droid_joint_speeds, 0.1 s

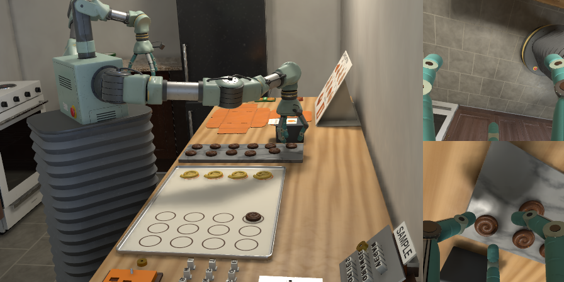R joints 80 35 -71 48 -143 116 20, 635 -375 63, -1 0 -100, -67 74 1, 57, tips 0 -36 146, 31 18 147, -32 18 146. L joints -23 133 12 96 -75 85 -102, 442 442 246, 0 0 -100, 0 -100 0, 142, tips 0 82 147, 71 -41 147, -71 -41 147. Torso joints 367. Base. Camera -541 -1781 651, 49 82 -31, 85 -53 -7

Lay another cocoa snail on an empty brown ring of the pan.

[0.02, -0.06, -0.01, -0.14, 0.01, -0.03, -0.05, 0.60, 0.000, 0.000, 0.000, 0.000, 0.000, 0.000, 0.000, 0.000, 0.000, 0.01, 0.00, 0.00, 0.00, 0.00, 0.00, 0.00, 0.00, 0.000, 0.000, 0.000, 0.000, 0.000, 0.000, 0.000, 0.000, 0.000, 0.000, 0.000, 0.000, 0.00]
